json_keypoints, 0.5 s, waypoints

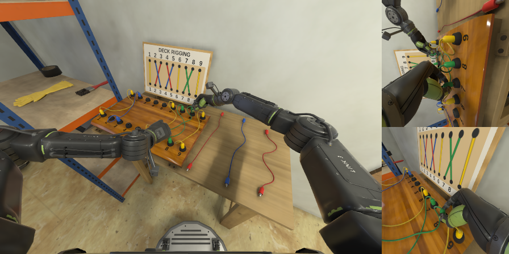R 663 -14 90, -9 67 -74, 99 14 1, 2, tips 17 35 124, 16 59 126, 7 45 63, -11 43 56, -22 42 51. L 478 148 89, 60 43 -68, -58 82 1, 1, tips 15 -36 124, 16 -60 125, 6 -45 63, -10 -43 56, -22 -42 51. Base. Head 0 46. Camera 102 0 525, 70 0 -72, 0 -100 0
{"right": {"points": [673.3, -93.8, 179.0, 651.6, -15.3, 90.2, 673.4, -12.1, 90.4], "thumb": [17.4, 35.2, 123.8], "index": [16.2, 59.2, 125.5], "middle": [6.8, 45.3, 62.7], "ring": [-10.5, 43.2, 55.5], "little": [-22.1, 42.2, 50.8]}, "left": {"points": [406.1, 95.7, 170.5, 471.5, 156.4, 89.5, 483.8, 139.0, 89.2], "thumb": [15.3, -36.3, 123.7], "index": [15.5, -60.2, 125.1], "middle": [6.1, -45.0, 62.7], "ring": [-10.1, -42.7, 55.7], "little": [-21.9, -41.8, 51.0]}, "base": [0.0, 0.0, 0.000], "head": [-0.001, 0.800]}

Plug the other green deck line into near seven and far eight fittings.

{"right": {"points": [663.8, -94.4, 171.0, 650.7, -14.8, 81.7, 670.6, -13.9, 81.8], "thumb": [18.8, 63.4, 111.0], "index": [21.5, 29.2, 110.6], "ring": [-10.3, 42.7, 55.6], "little": [-21.7, 42.1, 50.8]}, "left": {"points": [406.6, 97.4, 166.0, 471.6, 157.8, 84.6, 483.2, 141.5, 84.2], "thumb": [19.9, -64.4, 111.0], "index": [21.4, -31.2, 111.2], "middle": [6.0, -45.1, 63.1], "ring": [-10.2, -43.0, 55.3], "little": [-21.3, -41.4, 51.2]}, "base": [0.1, 0.2, 0.000]}
